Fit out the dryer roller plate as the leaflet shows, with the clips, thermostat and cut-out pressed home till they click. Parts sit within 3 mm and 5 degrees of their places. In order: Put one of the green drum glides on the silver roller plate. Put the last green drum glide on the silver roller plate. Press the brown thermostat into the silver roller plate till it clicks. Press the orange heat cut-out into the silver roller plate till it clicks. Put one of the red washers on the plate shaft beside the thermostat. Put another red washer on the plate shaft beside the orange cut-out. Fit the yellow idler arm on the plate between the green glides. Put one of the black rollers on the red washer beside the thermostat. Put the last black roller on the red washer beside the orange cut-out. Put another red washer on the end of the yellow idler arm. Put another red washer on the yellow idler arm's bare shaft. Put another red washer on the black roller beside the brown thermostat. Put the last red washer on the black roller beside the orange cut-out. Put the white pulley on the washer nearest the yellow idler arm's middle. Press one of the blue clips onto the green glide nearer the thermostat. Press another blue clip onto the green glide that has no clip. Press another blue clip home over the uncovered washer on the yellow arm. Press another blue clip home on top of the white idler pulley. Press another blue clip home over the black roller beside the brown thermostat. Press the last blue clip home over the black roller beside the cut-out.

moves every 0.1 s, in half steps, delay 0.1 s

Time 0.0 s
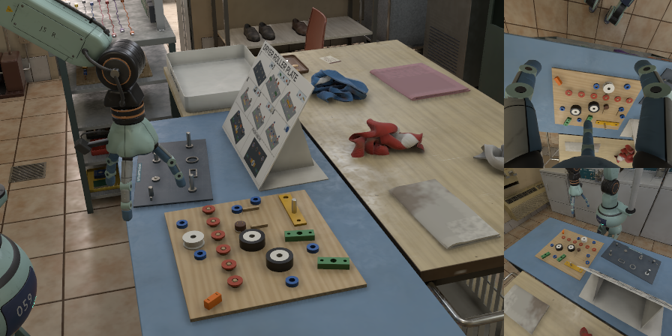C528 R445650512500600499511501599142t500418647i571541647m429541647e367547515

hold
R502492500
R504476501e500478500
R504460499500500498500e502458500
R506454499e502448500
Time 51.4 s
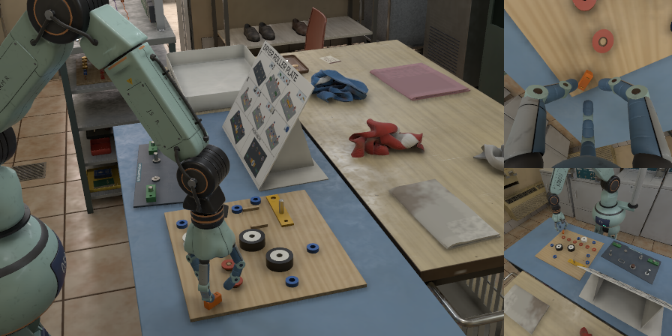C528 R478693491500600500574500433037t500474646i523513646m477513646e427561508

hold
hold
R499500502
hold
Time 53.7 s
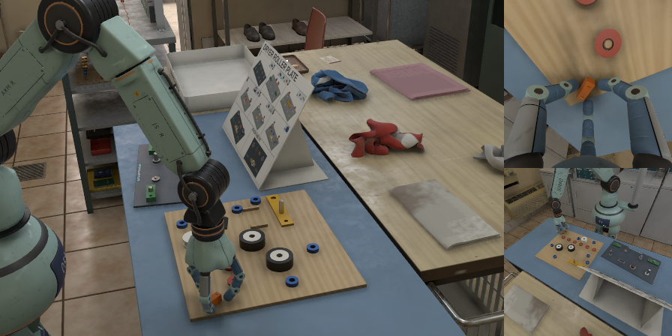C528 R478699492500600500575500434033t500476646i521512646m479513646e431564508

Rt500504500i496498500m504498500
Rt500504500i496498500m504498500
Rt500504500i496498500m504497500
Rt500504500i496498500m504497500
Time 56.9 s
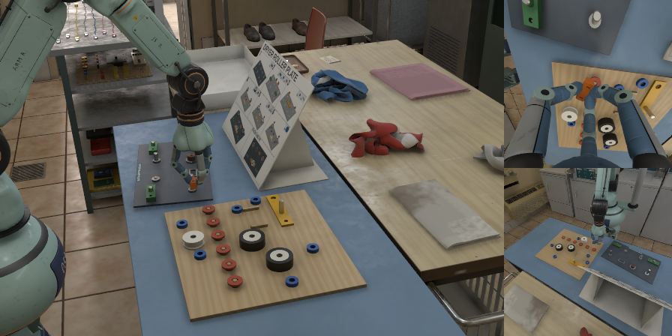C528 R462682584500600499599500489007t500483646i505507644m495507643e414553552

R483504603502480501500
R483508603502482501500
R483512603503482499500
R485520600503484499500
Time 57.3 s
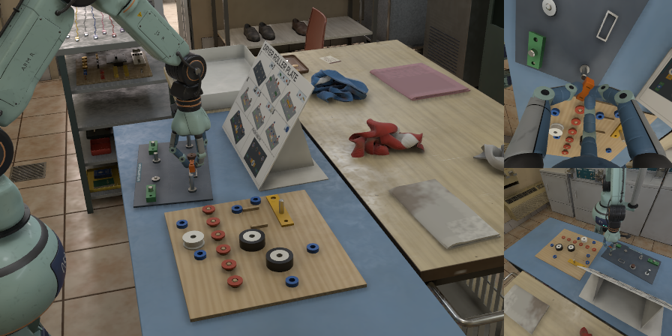C528 R459684607500600499600500504007t500483646i505507644m495507643e413558563

R486530593502488501500
R488538574502492501500
R492542551501494498500
R497536526
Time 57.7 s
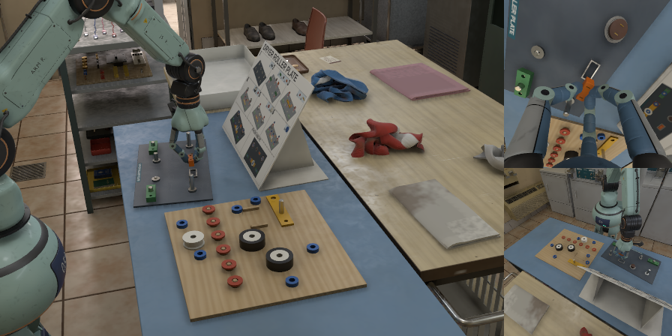C528 R455692627500600499599500513007t500483646i505507644m495507643e414569578

R500526509
R501516503502500501500
R500510500
hold
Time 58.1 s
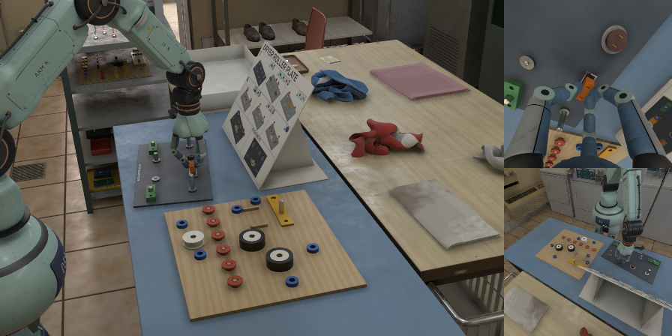C528 R455696628500600500599500514007t500483646i505507644m495507643e415572579

hold
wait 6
R500502500
hold
R500500500
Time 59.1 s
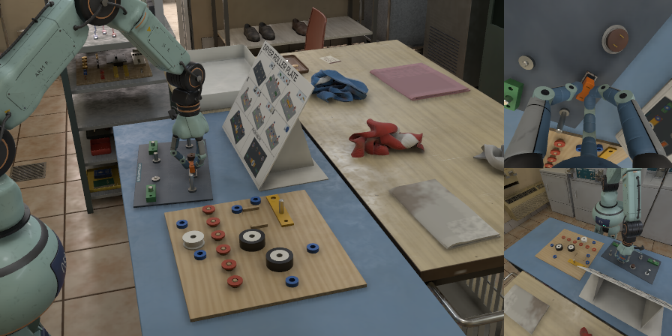C528 R455697628500600500599500514007t500483646i505507644m495507643e416572579

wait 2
R500502500
R502504501500502500500
R503506502500504500500
R502508501
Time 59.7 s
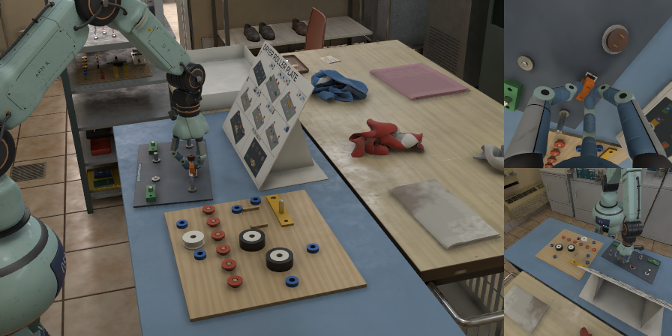C528 R455697628500600500599500513007t500483646i505507644m495507643e416573580

R500510500
R500510500
R500510500
R500510500
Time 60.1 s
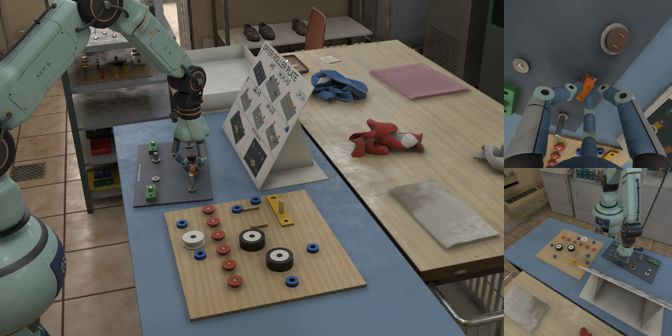C528 R456699628500600500599500512007t500483646i505507644m495507643e416574580

R500510500
R500512500i477483479
R500516500t500524486
R500520500
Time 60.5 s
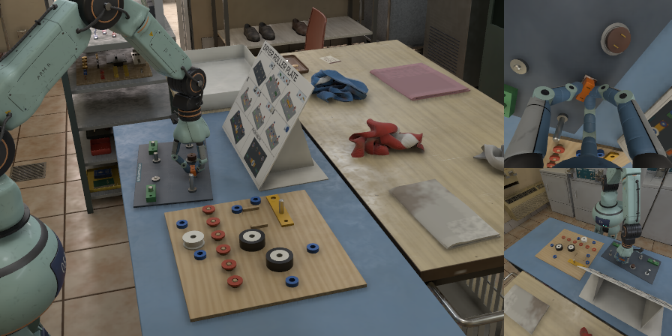C528 R456700628500600500599500512007t500483645i505507643m495507643e417575581

R500522500
R500524500
R502502501
hold
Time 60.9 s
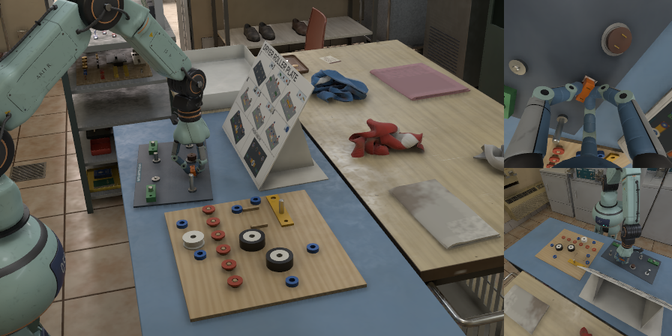C528 R455700628500600501599500512007t500483645i505507643m495507643e417575581

hold
hold
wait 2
R500502500
hold
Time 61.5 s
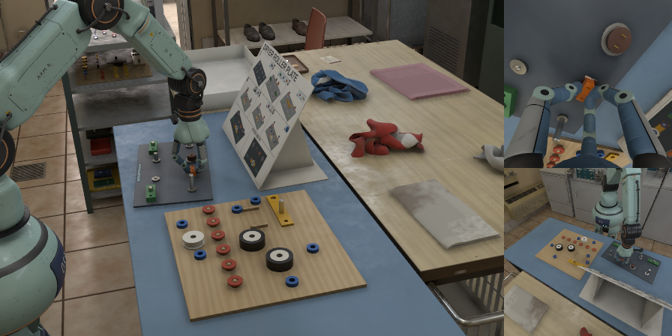C528 R455700628500600500599500512007t500483645i505507643m495507643e417575581

R500500500t500519490i482486485m518487486
R500498500t500507497i493495496m506495496
Rt500499500i501500500m499500500
Rt500497500i502501500m498501500
Rt500496500i504502500m496502500
Rt500493500i510504501m490503501
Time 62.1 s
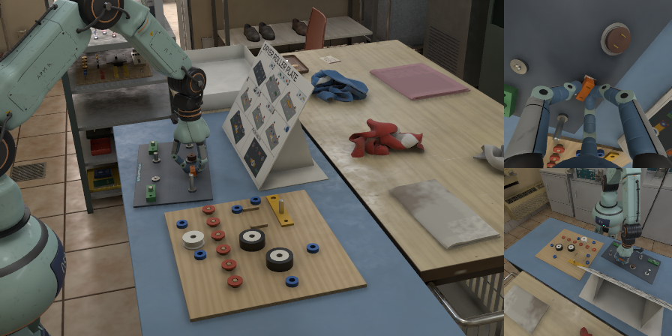C528 R456700628500600500599500512012t500480646i507508644m493508644e417574581

Ri512504502m487504502
Rt500499501i510502502
R500498500m495501502
R501484498m498500501
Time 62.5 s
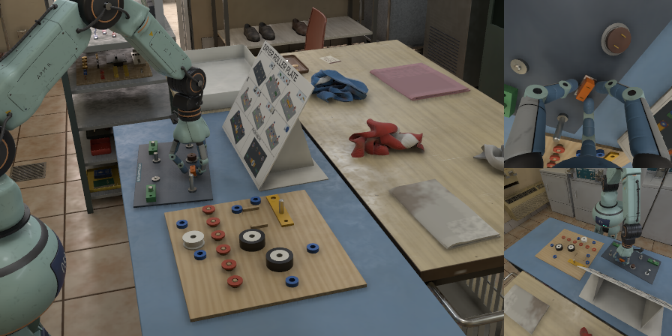C528 R455700628500600500599500512030t500474646i518512646m482512645e417574581

R501464494
R505444475
R510432455t500495500i505503500m495503500
R516442431500498500500
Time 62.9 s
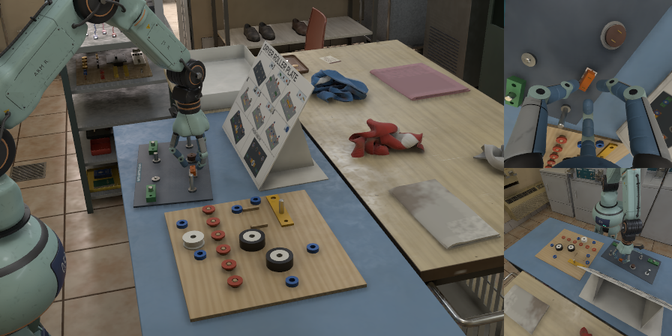C528 R456693626500600500599500512031t500476647i520512646m480512646e415569577

R520460412m496502500
R522478404500496500500
R524490401
R523500398497496501500
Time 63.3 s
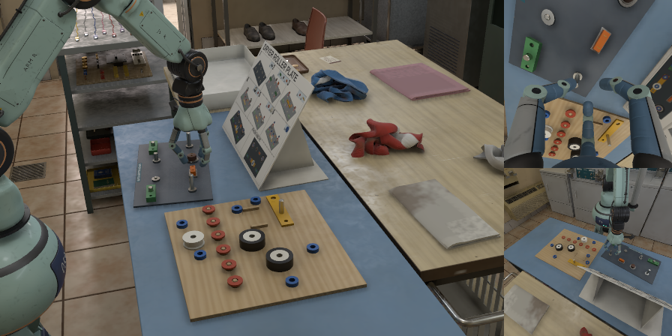C528 R460683608500600501599500514041t500471647i525514646m475514646e413559565

R522510400
R523522407498498499500
R521532418
R515540442
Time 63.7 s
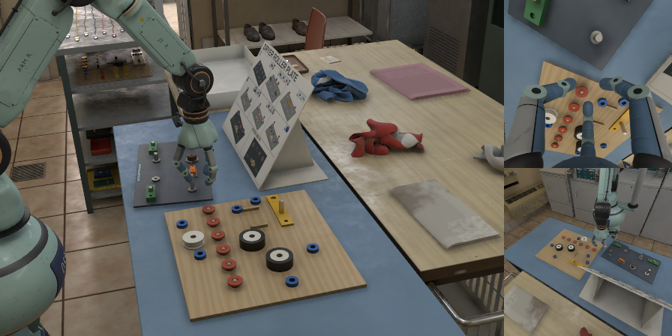C528 R466686584500600501599500516042t500471647i525514646m475514646e418557553

R507542467
R501534487
R501520498
R500512500
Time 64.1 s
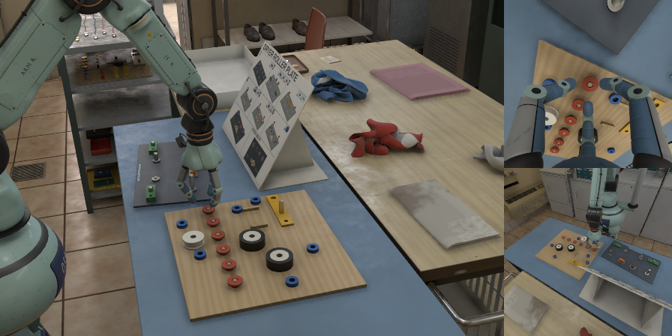C528 R467693577500600500599500516042t500471647i525514646m475514646e422559553

R500508500500498500500
hold
hold
hold
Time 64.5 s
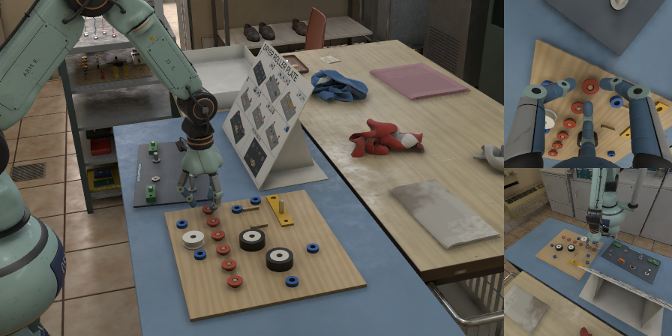C528 R467695577500600500599500517042t500471647i525514646m475514646e423561553

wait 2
R503502499
R504504500
R504506500
R504506500500502500500
R504508500
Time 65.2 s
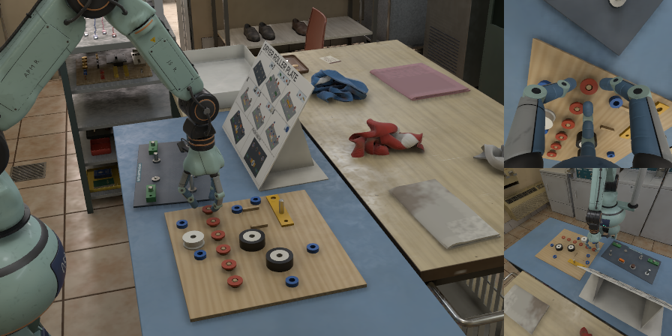C528 R468696577500600500599500517042t500471647i525514646m475514646e423561553

R503508499
R500508500
R500508500
R500508500
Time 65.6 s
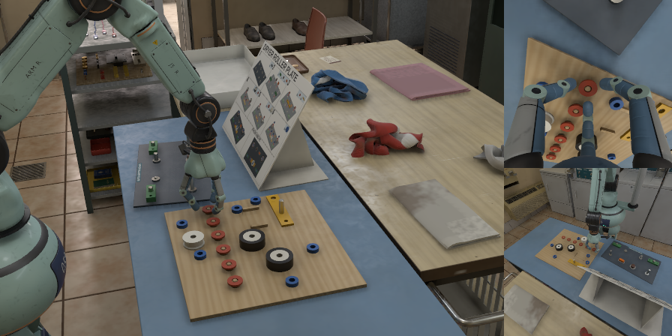C528 R469698577500600500599500516042t500471647i525514646m475514646e424563554

R500508500
R500508500
R500508500
R500506500
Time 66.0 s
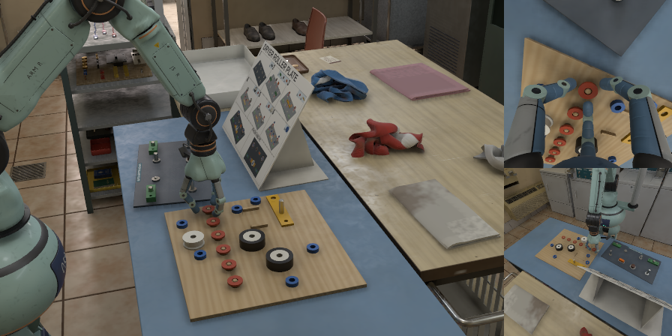C528 R469700577500600500599500516042t500471647i525514646m475514646e425564554

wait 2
R500500500
hold
Rt500505500i497498500m504498500
hold
Rt500505500i497498500m504498500
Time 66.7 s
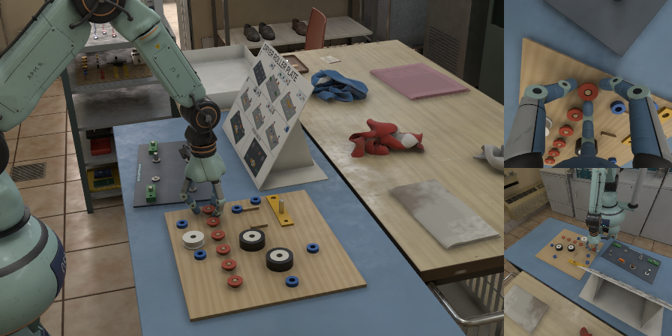C528 R469700577500600500599500516036t500475647i523513646m477513646e426564554

Rt500505500i496498500m504498500
Rt500505500m504498500
Rt500505500i496498500m504498500
Rt500501500i499499500m501499500
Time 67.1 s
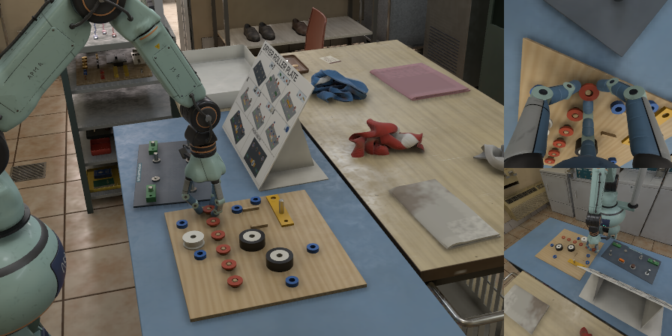C528 R468700577500600500599500516029t500479647i520512646m481512647e426564554

Rt500503498i496498498m504497498
Rt500507497i492495496m508495496
Rt500510496i489494495m511493495
R500490500t500509496m511494495
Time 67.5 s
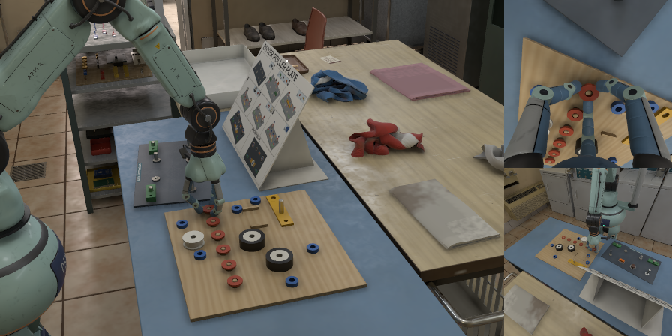C528 R469700577500600500599500516026t500480647i519511646m481511646e426564554

R499474502
R496456516
R488440541m511493495
R485440567
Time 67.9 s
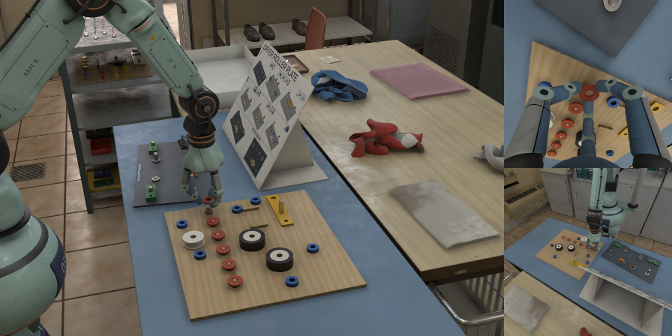C528 R468693580500600500599500516025t500481646i519510646m482511646e423561554

R481454586
R477470597
R475480601
R476488603
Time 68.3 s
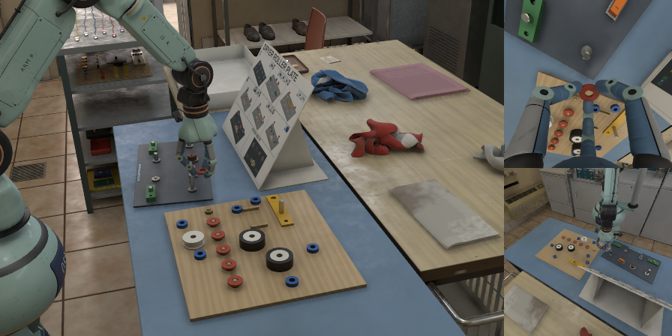C528 R463684599501600500599500516025t500481646i519510646m481511646e416558560

R476494603502502501500
R475498605
R476500603
R476500603500500500500t500507497i490496496
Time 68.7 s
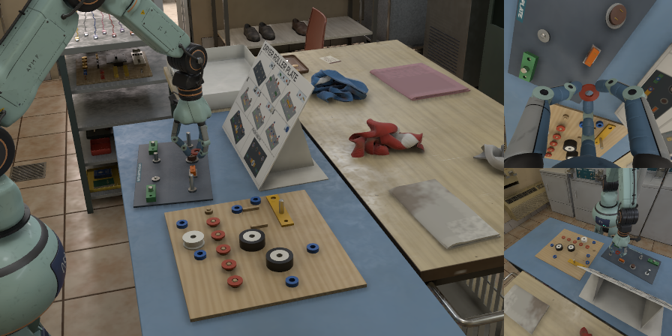C528 R458682622500600500599500515025t500481646i519510646m481511646e413563571

R477500602
R477502602502502501500
R476504603
R477506602
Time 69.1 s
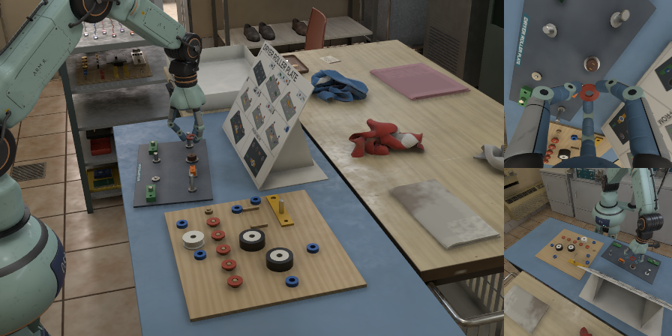C528 R452683648500600500599500514025t500481646i518511646m481511646e410575586

R477510597
R479514585
R484516565
R490516542
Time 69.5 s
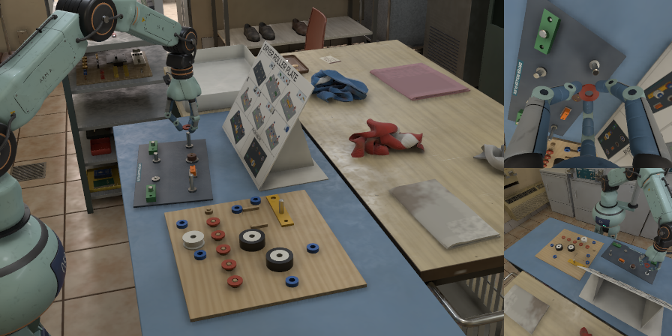C528 R448685665500600499599500514025t500481646i518511646m481511646e409585595

R497516521
R500514509
R499510502
R500506500
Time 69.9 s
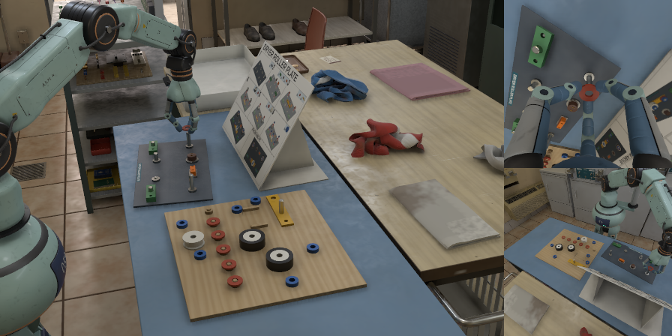C528 R447688670500600500599500514025t500481646i518511646m481511646e408592599

hold
hold
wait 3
R500502500
R500508500
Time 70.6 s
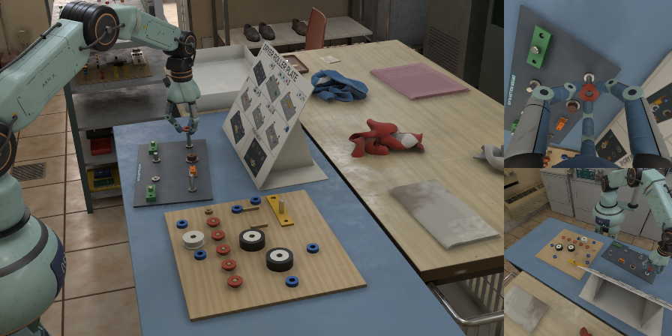C528 R447689670500600500599500514025t500481646i518511646m481511646e408592599

R500510500
R502510501
R502510501
R500510500
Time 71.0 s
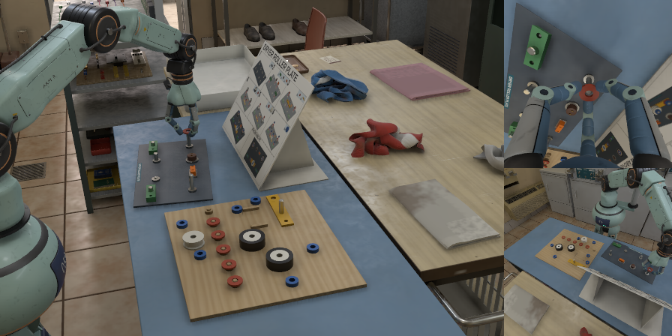C528 R447691670500600500599500514025t500481646i518511646m481511646e409593599

R500510500
R500510500
R500510500
R500512500
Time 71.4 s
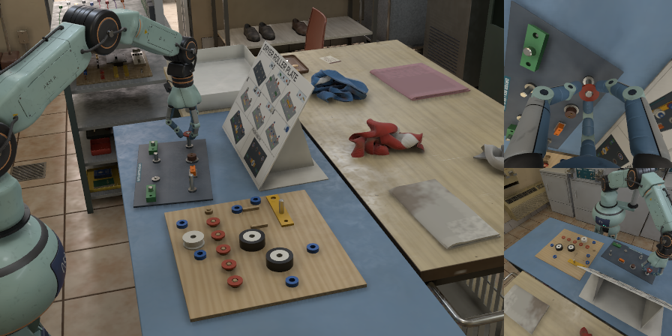C528 R447693670500600500599500514025t500481646i518511646m481511646e409594600

R500512500
R500510500
R500508500
R500508500
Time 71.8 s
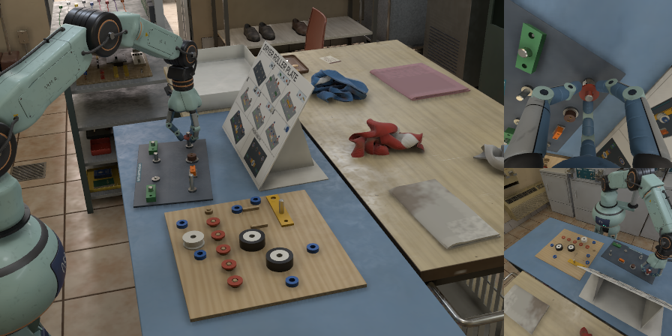C528 R447696670500600500599500514025t500481646i518511646m481511646e409596600

R500510500
R500510500
R500510500
R500510500
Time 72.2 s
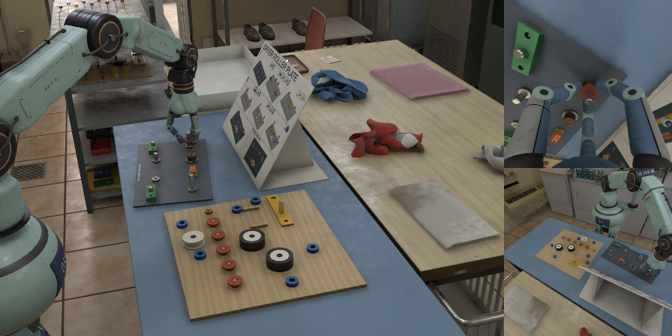C528 R447698670500600500599500514025t500481646i518511646m481511646e409597600

R500510500i490497496m512493494
R500510500
R500510500
R500510500
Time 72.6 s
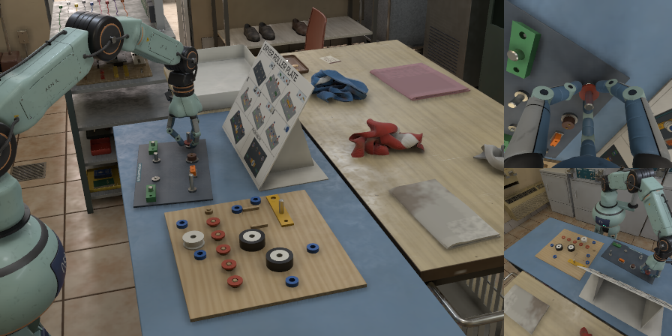C528 R447700670500600500599500514025t500481646i518511646m481511646e409598601

R500508500
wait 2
Rt500505498i493497497m509495496
Rt500502499i498499499m503498499
Rt500499500i501501500m499500500
Rt500497500i502502500m497502500
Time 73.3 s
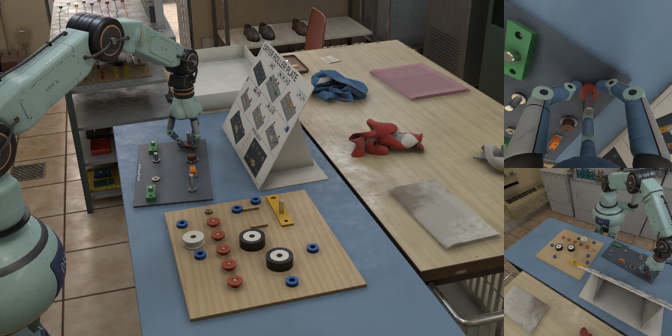C528 R447701670500600500599500514027t500480646i519512646m481511646e410599601

Rt500495500i504502500m496503500
Rt500493500i505503500m495503500
Rt500495500i503501500m495503500
hold
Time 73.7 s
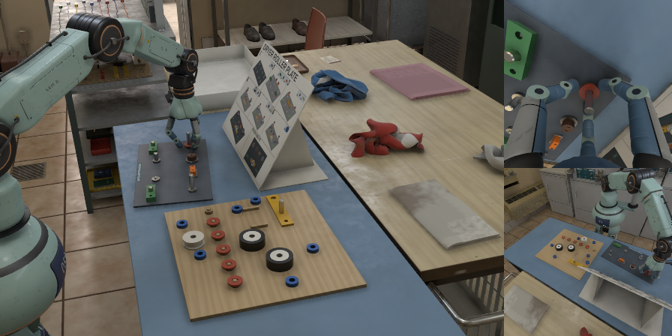C528 R447701670500600500599500514038t500474646i523514646m477514646e410599601

R500498500m497501500
R500482500i500499501m498501501
R501462498m501499500
R501438489m502499500
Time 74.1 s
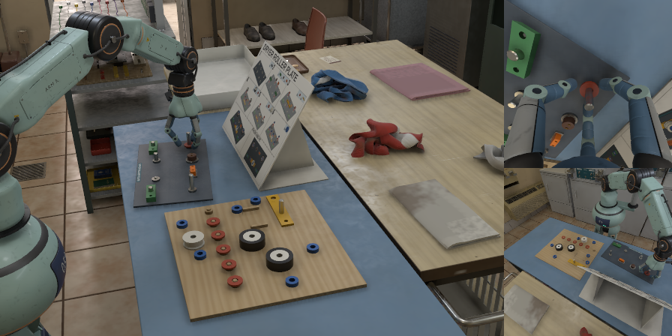C528 R447699670500600500599500514041t500473646i524514647m474515647e409598601

R505426475t500498500i501501500m501499500
R512434447
R519454419
R525476404
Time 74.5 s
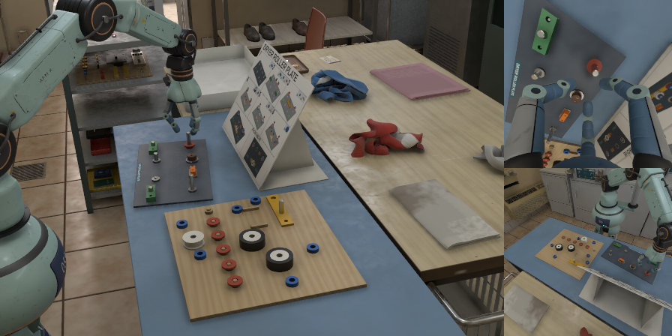C528 R449685661500600501599500514042t500471646i525514647m475514646e409585595

R525492399
R523500398
R524500397
R524500397
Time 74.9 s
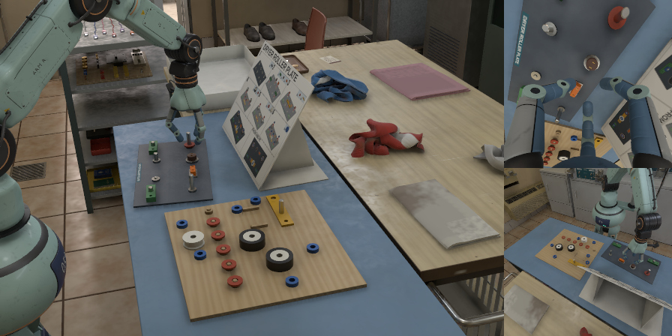C528 R455683636500600501599500514042t500471646i525515647m475514647e412568579

R524500397497498501500
R524500397
R525500399
R525500399
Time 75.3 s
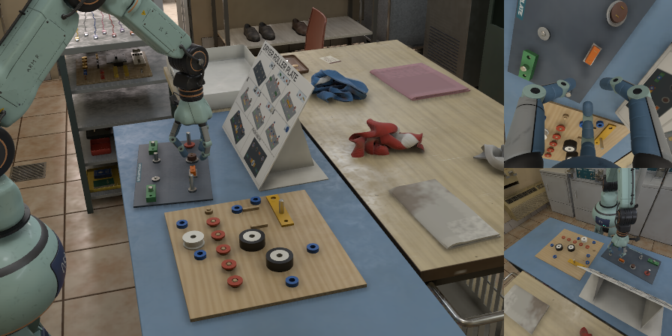C528 R460683613500600500599500515042t500471646i525515647m475514647e414561567

R526500397
R523502398498498499500
R524506397
R525508399
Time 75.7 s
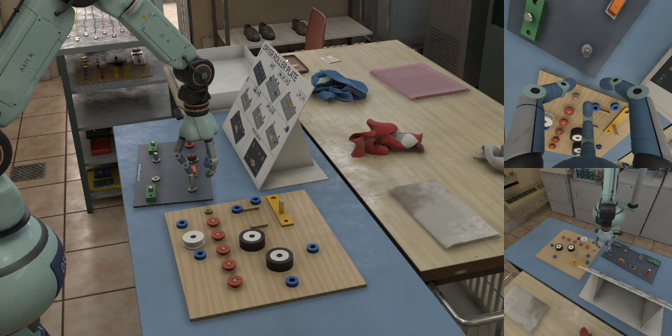C528 R466683590500600500599500516042t500471646i525515647m475514647e416556556

R525514399
R525522404
R520530412
R516536435
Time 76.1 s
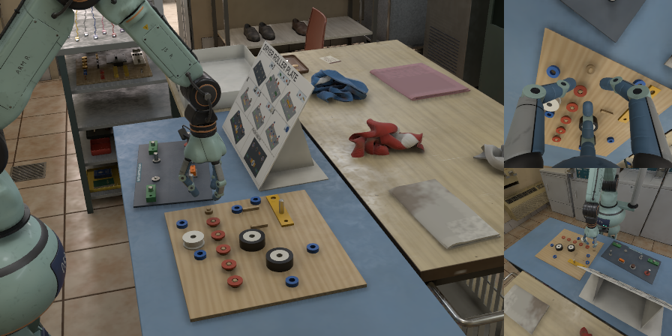C528 R471687571500600500599500516042t500471646i525515647m475514647e419556549

R511536460
R505530480
R501520494
R500514500
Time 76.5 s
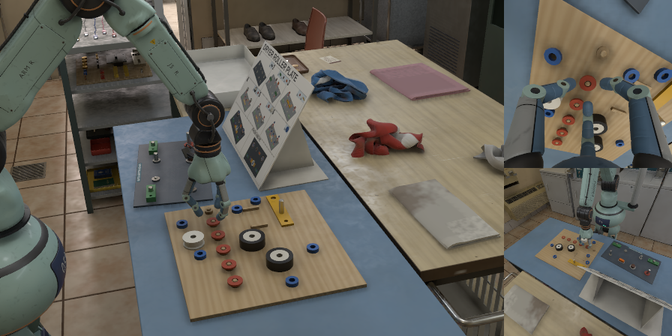C528 R472694563500600500599500516042t500471646i525515647m475514647e424559546

R500508500
hold
R500500500
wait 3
R500502500
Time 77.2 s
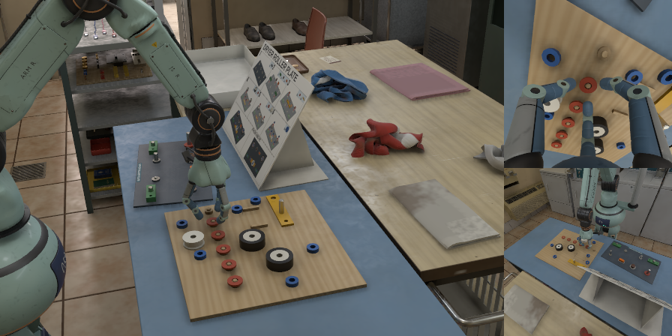C528 R472695563500600500599500516042t500471646i525515647m475514647e425560546

R500504500500498500500
R499506502
R499506502
R500506500
